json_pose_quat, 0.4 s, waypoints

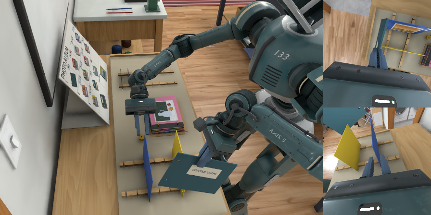R 561 42 114, 9 90 -43, 100 -9 2, 20. L 447 283 235, 39 9 -92, -9 -99 -14, 3. Base. Camera 698 691 884, -21 -69 -70, -97 25 5
{"right": {"position": [0.561, 0.042, 0.114], "rotation": [0.354, -0.620, -0.576, -0.398], "gripper": 0.020}, "left": {"position": [0.447, 0.283, 0.235], "rotation": [0.058, -0.978, 0.057, -0.194], "gripper": 0.003}, "base": [0.000, 0.000, 0.000]}

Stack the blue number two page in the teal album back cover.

{"right": {"position": [0.564, 0.077, 0.096], "rotation": [0.354, -0.621, -0.575, -0.398]}, "left": {"gripper": 0.000}}
